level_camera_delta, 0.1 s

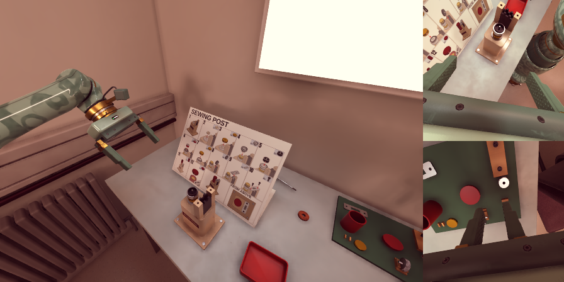R 582 435 165, 0 100 0, 80 0 -60, 30. L -195 282 339, 61 76 -21, -32 0 -95, 110. Base. Camera 543, 0 59 81, 100 0 0

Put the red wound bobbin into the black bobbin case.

R508503499500498499500 L500500500 B500500500
